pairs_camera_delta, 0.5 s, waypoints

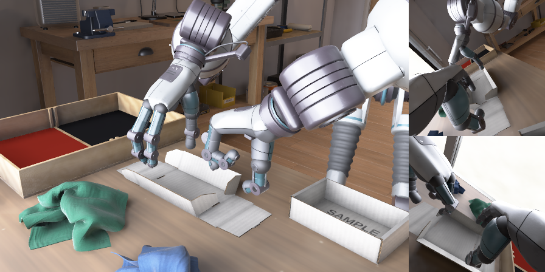R -65 24 797, -2 93 38, -68 26 -69, 87, tips 21 4 153, 30 112 155, 6 112 155. L 44 70 700, -16 85 51, 71 45 -54, 35, tips 23 -20 140, 23 -97 142, 8 -54 93. Camera 401, 0 -93 -38

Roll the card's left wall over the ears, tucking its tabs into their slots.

R: position x=+0 y=+0 z=+1 rotation rx=+0.0 ry=+0.0 rz=+0.0 grip=+22 thumb thumb_x=+0 thumb_y=-19 thumb_z=-4 index index_x=+0 index_y=+19 index_z=-6 middle middle_x=+0 middle_y=+11 middle_z=-4 | L: position x=+1 y=-1 z=+0 grip=+1 thumb thumb_x=+0 thumb_y=+0 thumb_z=+0 index index_x=+0 index_y=+0 index_z=+0 middle middle_x=+0 middle_y=-1 middle_z=+1
